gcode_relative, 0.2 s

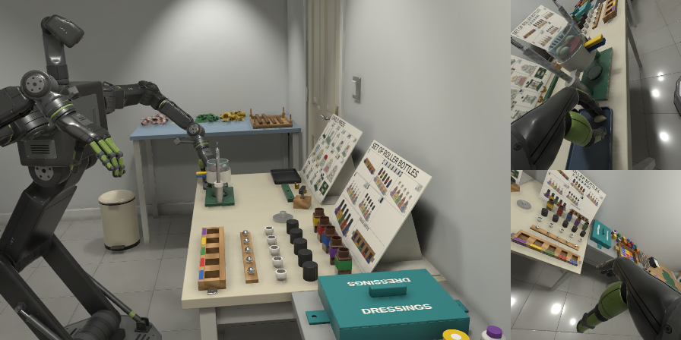R 364 -425 313, -1 0 -100, 100 0 -1, 96, tips 15 -12 123, 21 106 124, 4 106 125, -13 107 122, -28 104 102. L 383 388 28, 0 1 -100, -73 69 0, 25, tips 15 -27 124, 24 -67 125, 7 -67 125, -10 -40 66, -21 -39 59. Base. Camera 924 -1377 597, -18 94 -28, 98 18 -3

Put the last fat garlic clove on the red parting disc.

T1 G91 G1 X0.4 Y0.0 Z-0.1
T2 G91 G1 X-0.3 Y0.0 Z-3.2 A0.0 B0.1 C0.1 S25.0
